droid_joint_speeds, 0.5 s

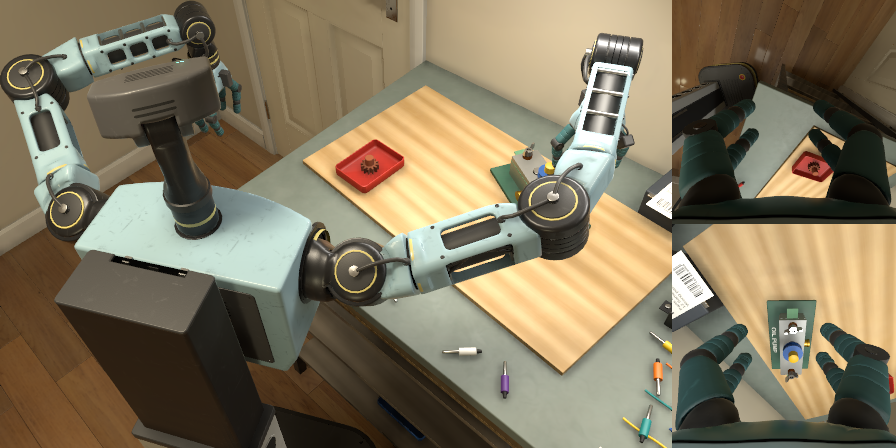R joints 126 68 -115 66 -82 102 53, 475 -534 199, 0 1 -100, -54 84 0, 75, tips 18 -46 131, 19 46 131, -19 46 132, -19 -46 131. L joints 120 47 -107 100 -70 92 46, 471 199 183, 0 0 -100, 100 -8 0, 60, tips 19 38 131, 19 -38 131, -19 -38 130, -19 37 131. Torso joints 661. Base. Camera -457 -436 1033, 61 27 -75, 30 -95 -9

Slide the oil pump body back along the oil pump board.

[0.00, 0.01, 0.00, 0.00, -0.01, 0.00, 0.00, 0.32, 0.000, 0.000, 0.000, 0.000, 0.000, 0.000, 0.000, 0.000, 0.000, 0.000, 0.000, 0.000, 0.00, 0.00, 0.00, 0.00, 0.00, 0.00, 0.00, 0.46, 0.000, 0.000, 0.000, 0.000, 0.000, 0.000, 0.000, 0.000, 0.000, 0.000, 0.000, 0.000, 0.000, 0.000, 0.000, 0.000]
